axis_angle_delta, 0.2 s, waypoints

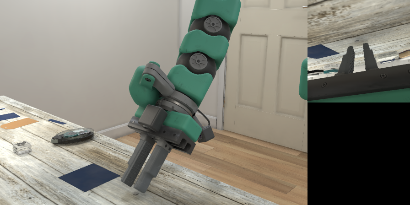R 599 -220 23, 68 0 -74, 1 100 1, 20. Camera 948 168 292, -68 -68 -26, -70 71 0

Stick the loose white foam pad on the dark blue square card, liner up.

position: 0.1 -0.1 -0.5; rotation: 0.20 0.18 0.96 0.2
